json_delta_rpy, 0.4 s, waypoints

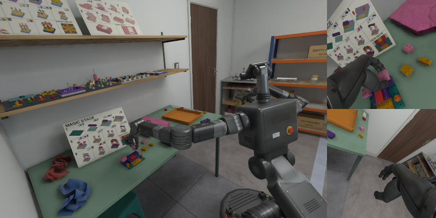R 449 -300 133, 0 0 -100, 100 0 0, 44, tips 15 17 125, 24 76 125, 6 76 125, -10 40 66, -21 39 60. L 397 736 66, 1 -1 -100, -89 -45 0, 26, tips 15 -24 124, 24 -65 126, 7 -66 125, -10 -41 56, -22 -41 51. Base. Camera -548 819 648, 89 -30 -34, -35 -93 -9

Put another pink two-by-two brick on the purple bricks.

{"right": {"position": {"x": 0.4, "y": 0.1, "z": 0.7}, "thumb": {"thumb_x": -0.1, "thumb_y": 0.2, "thumb_z": 0.0}, "index": {"index_x": -0.5, "index_y": -0.3, "index_z": 0.0}, "middle": {"middle_x": 0.0, "middle_y": -0.3, "middle_z": 0.0}, "ring": {"ring_x": -0.1, "ring_y": 0.0, "ring_z": 0.0}, "little": {"little_x": 0.4, "little_y": 0.5, "little_z": -0.3}}, "left": {"position": {"x": -9.5, "y": 2.9, "z": -9.7}, "rotation": {"roll": -0.4, "pitch": -0.1, "yaw": 2.1}, "grip": 0.12, "thumb": {"thumb_x": 3.1, "thumb_y": -26.3, "thumb_z": -8.3}, "index": {"index_x": -2.2, "index_y": 14.1, "index_z": -4.3}, "middle": {"middle_x": -1.4, "middle_y": 11.2, "middle_z": -4.1}, "ring": {"ring_x": 0.0, "ring_y": -2.0, "ring_z": -1.0}, "little": {"little_x": 0.3, "little_y": -0.1, "little_z": -0.4}}}
